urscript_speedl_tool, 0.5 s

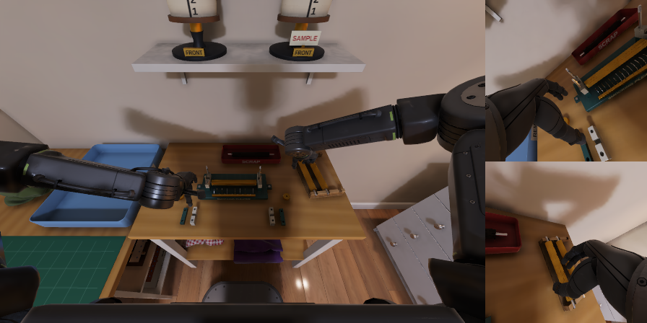R 214 472 401, 0 100 0, 76 0 65, 35, tips 13 16 104, 20 64 105, 5 63 105, -8 34 55, -18 33 50. L -169 473 278, 0 100 0, 9 0 -100, 74, tips 13 4 104, 20 -83 105, 5 -83 105, -8 -34 56, -18 -33 50. Base. Head 0 49. Camera 587, 0 75 66, 100 0 0

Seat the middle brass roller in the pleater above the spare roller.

speedl(in_tool([-0.049, 0.117, 0.050, 0.02, 0.00, 0.67]), a=5) # right
rq_move(142) # right
set_thumb([0.000, 0.000, 0.000]) # right
set_index([0.000, 0.000, 0.000]) # right
set_middle([0.000, 0.000, 0.000]) # right
set_ring([0.000, 0.000, 0.000]) # right
set_little([0.000, 0.000, 0.000]) # right
speedl(in_tool([-0.020, 0.049, 0.079, 0.00, 0.00, 0.01]), a=5) # left
rq_move(19) # left
set_thumb([0.000, 0.000, 0.000]) # left
set_index([0.000, 0.000, 0.000]) # left
set_middle([0.000, 0.000, 0.000]) # left
set_ring([0.000, 0.000, 0.000]) # left
set_little([0.000, 0.000, 0.000]) # left
set_base([0.000, 0.000, 0.000])
set_head([0.00, 0.00])
